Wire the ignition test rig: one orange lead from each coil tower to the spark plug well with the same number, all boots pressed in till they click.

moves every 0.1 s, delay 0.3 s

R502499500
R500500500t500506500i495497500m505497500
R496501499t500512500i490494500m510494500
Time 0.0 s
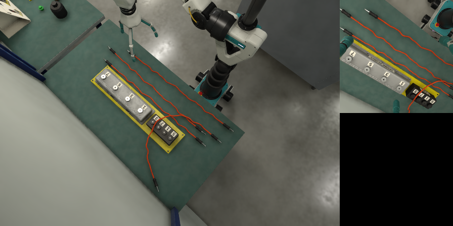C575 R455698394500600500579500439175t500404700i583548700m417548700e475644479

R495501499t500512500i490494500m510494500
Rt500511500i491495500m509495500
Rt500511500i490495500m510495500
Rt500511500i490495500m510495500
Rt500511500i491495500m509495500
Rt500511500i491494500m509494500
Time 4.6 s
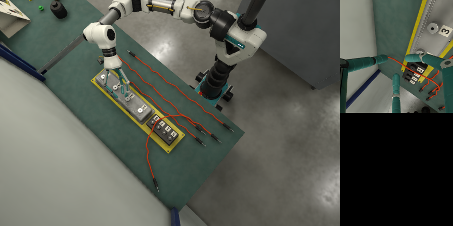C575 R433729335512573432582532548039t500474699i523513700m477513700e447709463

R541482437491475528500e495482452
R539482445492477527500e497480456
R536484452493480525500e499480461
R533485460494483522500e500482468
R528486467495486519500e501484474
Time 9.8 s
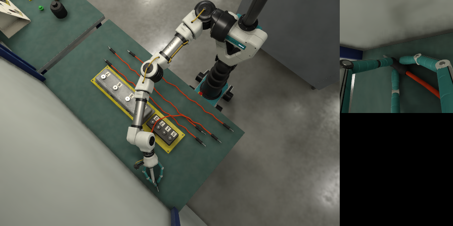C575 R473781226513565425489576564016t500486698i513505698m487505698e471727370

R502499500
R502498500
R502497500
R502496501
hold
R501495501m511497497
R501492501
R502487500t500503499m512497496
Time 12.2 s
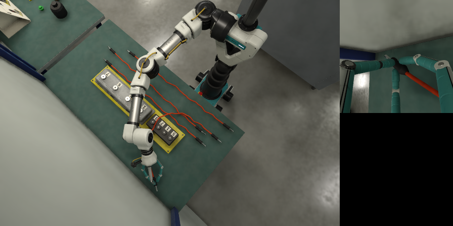C575 R473766229514566426497575566012t500490697i512505698m488506698e466718373

R498440542508514481500t500512496
R499443545508514481500
R498448547509515481500
R498452549509515482500i470490486m530488486
R498456550509515482500
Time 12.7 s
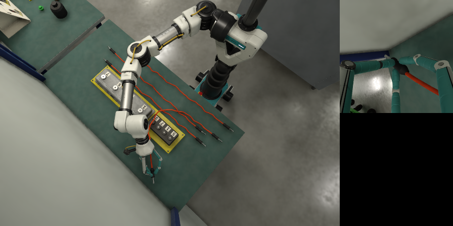C575 R471742243516568429526567570012t500490696i512505698m488506698e457704383

R499459552509515482500m530489486
R499464553509516482500i469490486
R499467554509516482500t500511496
R500471556509516482500i469491486
R500474557510516482500m531489486
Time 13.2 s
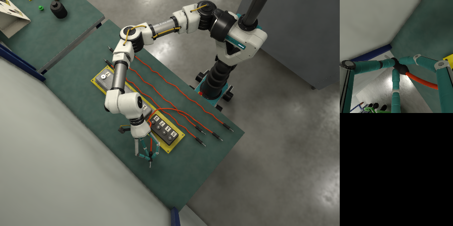C575 R470723262519572433556548568012t500490697i512505698m488506698e450694397

R501477558510516483500
R501480558510516483500
R502483559510516483500i468491486m530489486
R502485560510516483500
R503488561511516484500e497496548
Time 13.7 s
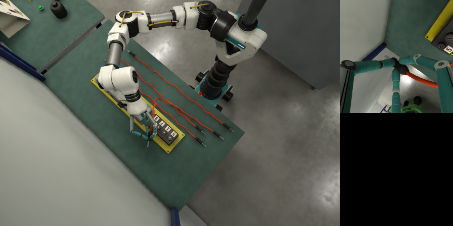C575 R470712285522574437579524556012t500490697i512506698m488506698e445689414

R503491561511516484500t500510497
R504493562511516484500
R504496563511517484500m531489486
R504498563511517484500
R505500563511517484500i467492486
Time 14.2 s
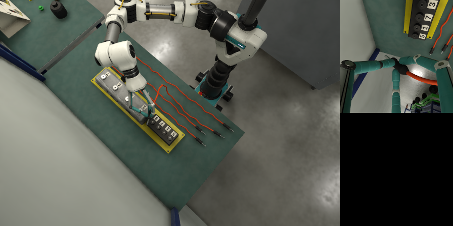C575 R470707309525577441593498538012t500490697i512506698m488506698e443687433

R505502562512517485500i468492486
R504503560512517485500t500509497
R503505557512517485500m530490486
R502506552512517485500
R501509546512517485500m531490486
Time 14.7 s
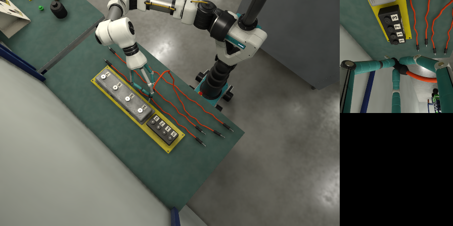C575 R471707335529579446596474513012t500490697i512506698m488506698e445689453

R499511539512517486500i467493486m531489486
R496514530513518486500
R494516520513518486500t500508497i468493486m530490486
R490521503513518487500
R485526485512517488500
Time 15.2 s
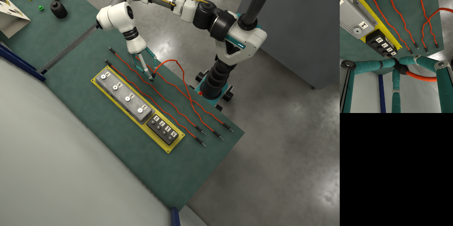C575 R471710355533581450588455484012t500490697i512506698m488506698e449693470

R481532467512516489500t500508498i467493486m531490486
R477535454511515490500e487501465
R475536447509514491500e486501457
R473537446508512493500i468493486e487500454
R472538450506509495500
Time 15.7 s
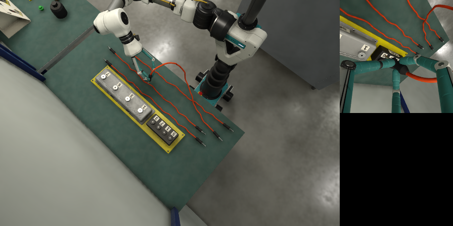C575 R467719356536582456571445456012t500490697i512506698m488507698e449695469

R472538455504506497500t500507498
R475537464
R479535473i467493486
R486531483i467493485
R492527490i467494486
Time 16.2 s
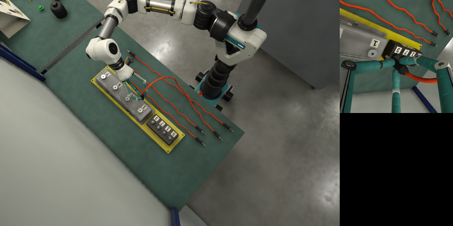C575 R455735336539583460558444440012t500490697i512506698m488506698e444695450

R497518496
hold
hold
Rt500506498m532491486
R502499500500501500500
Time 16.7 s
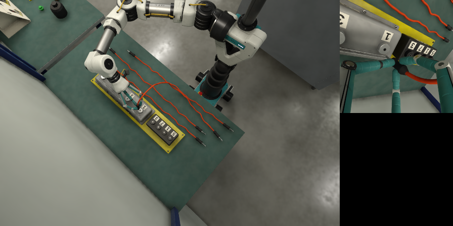C575 R449747329539583460557444439012t500490698i512506698m488506698e443699444

hold
hold
hold
hold
hold
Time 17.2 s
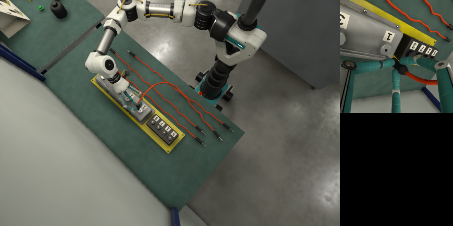C575 R449748328538583459556444439012t500490698i512506698m488506698e443699444

hold
hold
Rt500505498m532492485
hold
hold
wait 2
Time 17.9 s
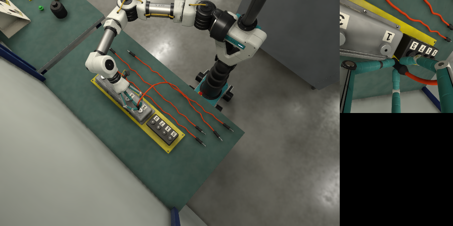C575 R449748328538583459556444439012t500490698i512506698m488506698e443699444

hold
hold
Rm533492486
hold
hold
Rt500505499
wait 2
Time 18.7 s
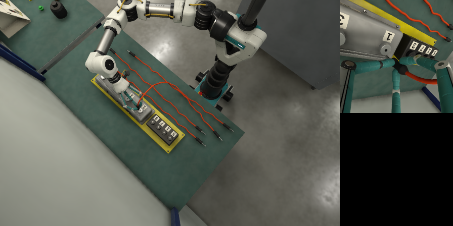C575 R449748328538583459556444439012t500490697i512506698m488506698e443699444

hold
Rm533493485
hold
hold
hold
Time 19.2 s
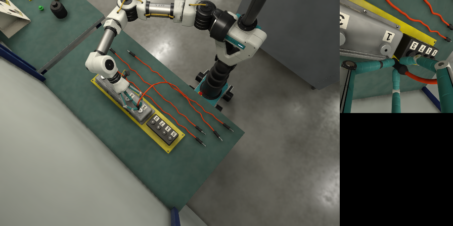C575 R449748328538583459556444439012t500490698i512506698m488506698e443699444

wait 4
Ri467493485
hold
hold
Rm533493486
hold
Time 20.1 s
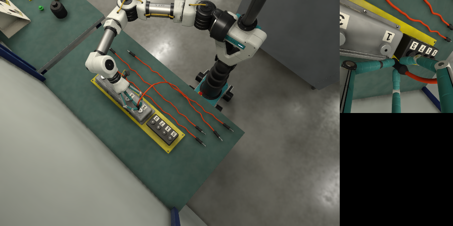C575 R449748328538583459556444439012t500490698i512506698m488507698e443699444

hold
hold
hold
hold
hold
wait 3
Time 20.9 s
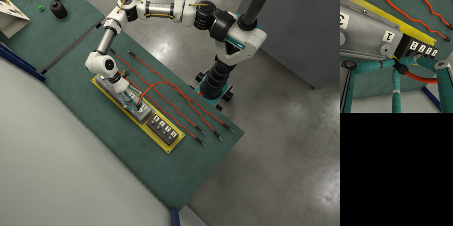C575 R449748328538583459556444439012t500490698i512506698m488507698e443699444

hold
hold
hold
hold
hold
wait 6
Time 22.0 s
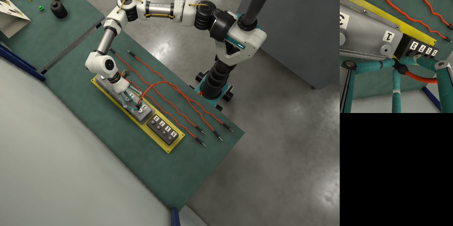C575 R449748328538583459556444439012t500490698i512506698m488507698e443699444

hold
hold
hold
Ri467494486
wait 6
Rm532492486
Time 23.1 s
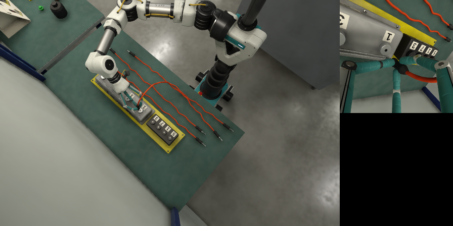C575 R449748328538583459556444439012t500490698i513506698m488507698e443699444

hold
hold
hold
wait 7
R501500499503500498500
R501500498506500496500
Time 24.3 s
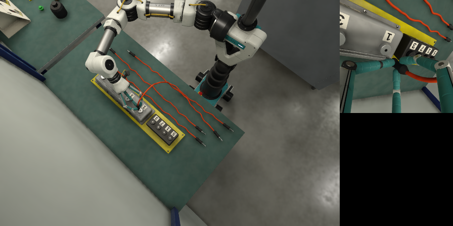C575 R449748328538583459556444439012t500490698i513506698m488507698e443699444

R501501497508500494500
R502501497510500494500
R501501498510500494500
R501502498510500494500
R501503498
R502505499
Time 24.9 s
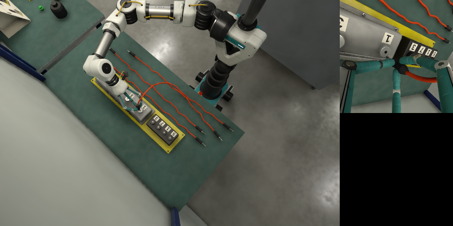C575 R449749328543584465553446435012t500490698i513506698m488507698e442699439

R502505500
R502506501
R501508500
R501510500
R501512500
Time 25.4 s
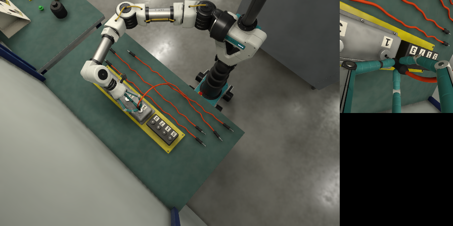C575 R449751328547584473550449430012t500490698i513506698m488507698e442699433

R502513500
R502514500
R502516499t500504499
R502519499
R502520499i466494486
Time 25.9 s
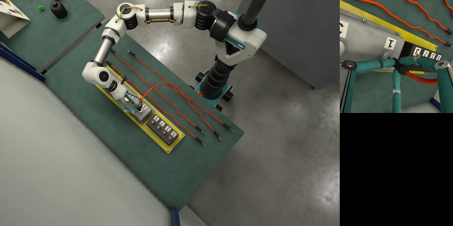C575 R449755328547584473551449431012t500490698i513506698m489508698e442701433

R503523499t500503499
R503525498t500513493i473485488m524483489
R503522498
hold
Rt500511496m523483490
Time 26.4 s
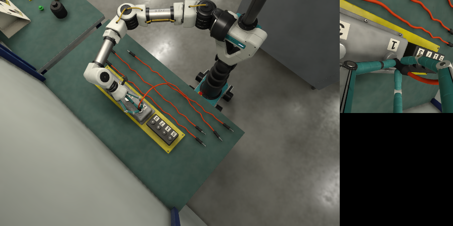C575 R449759328547583472550448431013t500492697i514508698m490510697e442703433

hold
hold
hold
R503504499501500501500
R502497500500500500500t500508497i479490492m517487493
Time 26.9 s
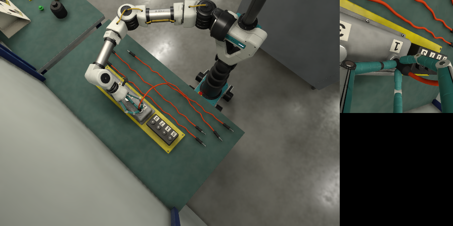C575 R449761328547583471550448431011t500494694i514505697m491510696e442704433

R501495500t500503499i493497498m506496498
Rt500500499i500501500m500501500
Rt500500499i501502500m499501500
Rt500499500i501502500m499501500
Rt500498500i501502500m498501500
Rt500497500i501502500m498502500
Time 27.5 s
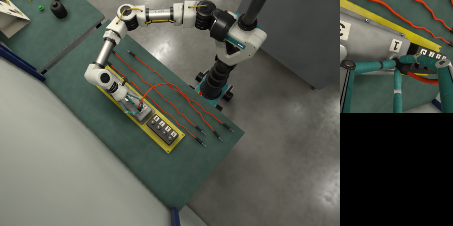C575 R449760328548583471550448431013t500492695i516505698m490509697e442704433

hold
Rt500499500
hold
R501498501t500496501i502502500m498501500
R497490503t500491503i504504501m494501502
R492481506499499501500t500489504i503504501m493501502
R486468510t500491503i502503501m494500502
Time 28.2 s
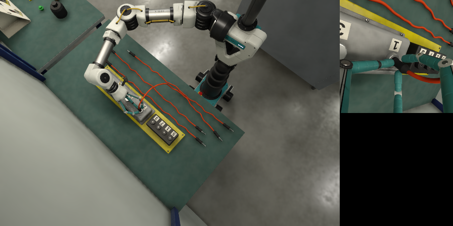C575 R449760328548583471550448431020t500489695i518507698m487512697e442703434

R482458513498497501500e500484502
R478447515496494502500t500497501m498500501
R477440515494491503500i501501500
R480436514492487504500
R484437512490483504500
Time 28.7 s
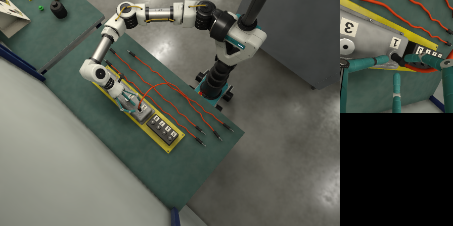C575 R445752330547583471551447432036t500476699i522512699m479513699e442700435

R491443508488480505500
R496450504487479506500
R503459500487479506500
R509466496487479506500
R516474492487479506500
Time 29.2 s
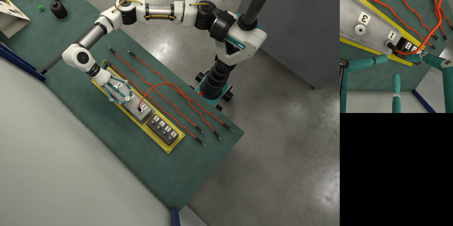C575 R437728335549582470565443449039t500474700i523513699m478513700e442692433

R521478489486479506500
R525482487486479506500
R529485485486480506500
R532489483486480506500
R534491482485480506500
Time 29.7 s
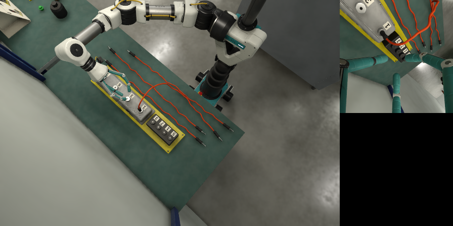C575 R440715333551580469580443481039t500474700i523513699m478513700e443689429

R536493481485480506500e500501493
R537494480485480506500
R539496479485480506500
R541497478485480506500
R542498478485480506500
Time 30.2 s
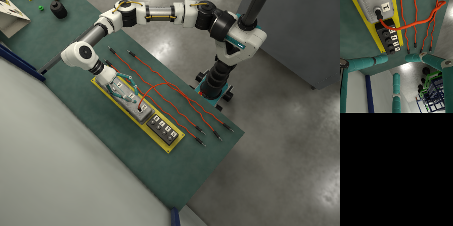C575 R452711327553579468585449516039t500474700i523513699m478513700e443689426

R543499477485480507500
R544500476485480507500
R545501476485480507500
R545502475485481506500
R545502475484481506500
